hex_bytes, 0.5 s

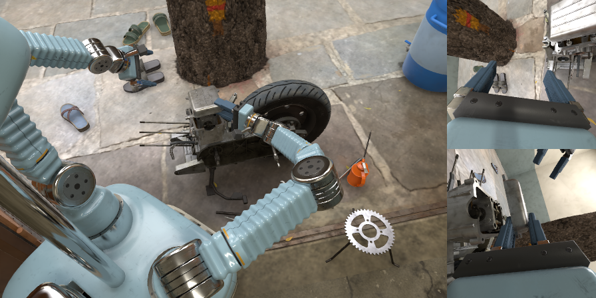R -67 811 775, -82 0 58, 5 -100 7, 29. L -291 697 852, 41 70 58, 6 61 -79, 94. Camera 1238, -5 81 59, 100 6 0

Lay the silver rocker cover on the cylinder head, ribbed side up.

7FB67381B8D48477FFFFF7FF8007FF800800800000
